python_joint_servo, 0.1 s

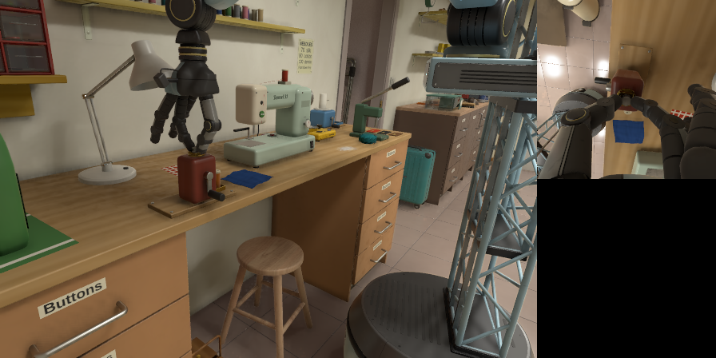R joints -66 61 -43 83 49 55 22, 648 508 149, -1 3 -100, 97 -23 -1, 13, tips 0 -20 176, 30 106 170, 0 17 177, -30 114 166. Torso joints 615. Camera 205 1169 327, 35 -88 -32, -93 -38 3
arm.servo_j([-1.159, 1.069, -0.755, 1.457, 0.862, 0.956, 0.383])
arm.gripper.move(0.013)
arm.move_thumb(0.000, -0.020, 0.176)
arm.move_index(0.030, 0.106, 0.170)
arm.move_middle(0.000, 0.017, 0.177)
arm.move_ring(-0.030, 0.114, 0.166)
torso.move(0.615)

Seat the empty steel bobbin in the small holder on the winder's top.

arm.servo_j([-1.159, 1.068, -0.755, 1.460, 0.863, 0.953, 0.381])
arm.move_thumb(0.000, -0.021, 0.176)
arm.move_index(0.030, 0.105, 0.170)
arm.move_middle(0.000, 0.018, 0.177)
arm.move_ring(-0.030, 0.115, 0.166)
